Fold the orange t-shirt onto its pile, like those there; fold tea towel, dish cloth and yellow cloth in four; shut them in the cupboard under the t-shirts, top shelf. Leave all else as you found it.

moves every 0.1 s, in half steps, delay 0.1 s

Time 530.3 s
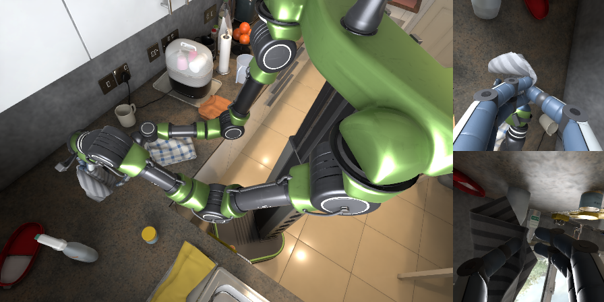C557 R410708341484537409595529495014t500484646i512516647m488513647e522688403 L406657333458590505423461550000t500504645i512496647m488496646e508669309

Rt500505500i500494500m500493499
Rt500505500i500494500
Rt500505500i500494500m500494500
Rt500505500i500494500m500495500
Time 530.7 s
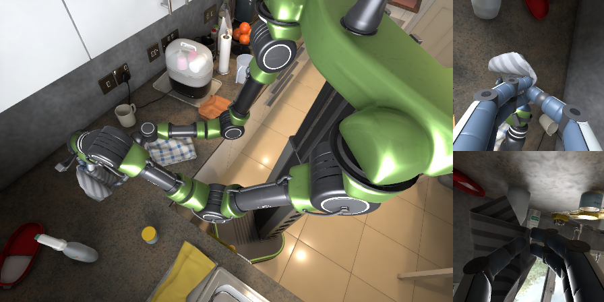C557 R410708341484537409595529495001t500490646i512509647m488506647e522688403 L406657333458590505423461550000t500504645i512496647m488496646e508669309

Rt500505500i500494500m500495500
Rt500506499i500494499
Rt500504498i500496498m500496498
Rt500516492i500487494m500487494
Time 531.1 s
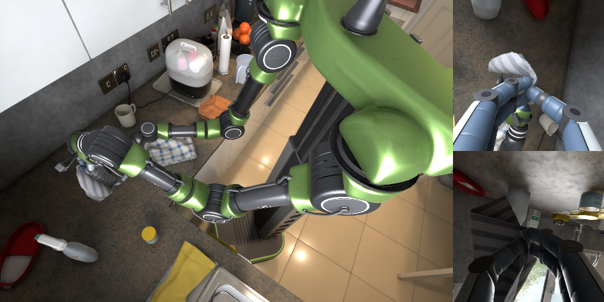C557 R410708341484537409595529495000t500492647i512505648m488504648e522688403 L406657333458590505423461550000t500504645i512496647m488496646e508669309

Rt500525485i500479489m500479489
Rt500530480i500475485m500474485
hold
hold
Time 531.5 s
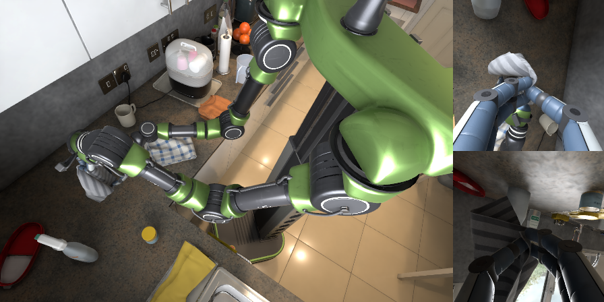C557 R410708341484537409595529495000t500494646i512503647m488502647e522688403 L406657333458590505423461550000t500504645i512496647m488496646e508669309

Rm500476486
hold
hold
Ri500477487
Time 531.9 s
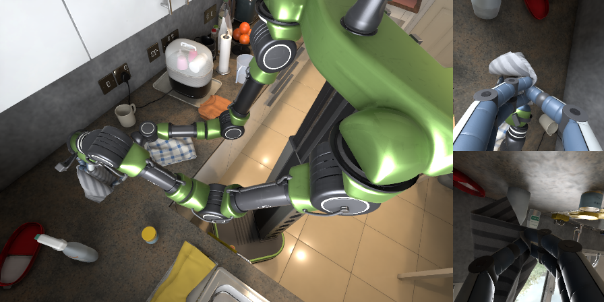C557 R410708341484537409595529495000t500494645i512502647m488502647e522688403 L406657333458590506423461550000t500504645i512496647m488496646e508669309

R504498502502500502500 L504500498
R503498512506500505500 L504502498498504500500
R503496525511498507500 L506506497496508500500
R504494541519494510500 L508512497494512499500
